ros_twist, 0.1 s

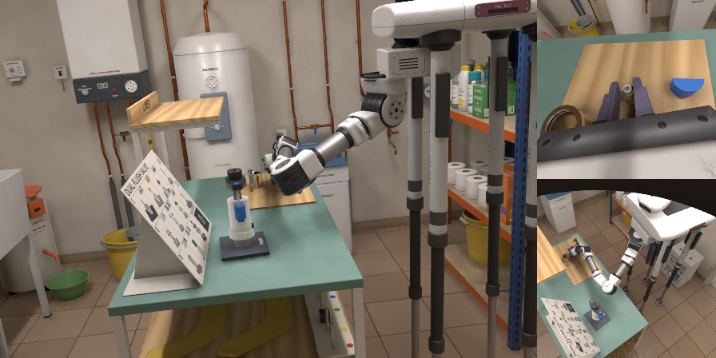R 621 -380 52, 32 -76 -56, -92 -38 -1, 20. Base. Camera 483 1548 572, 8 -96 -28, -99 -5 -10

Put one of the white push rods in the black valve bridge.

twist: {linear: {x: 0.000, y: 0.000, z: 0.000}, angular: {x: 0.00, y: 0.00, z: 0.00}}
gripper: {position: 0.008}
cmd_vel: {linear: {x: 0.000, y: 0.000}, angular: {z: 0.00}}
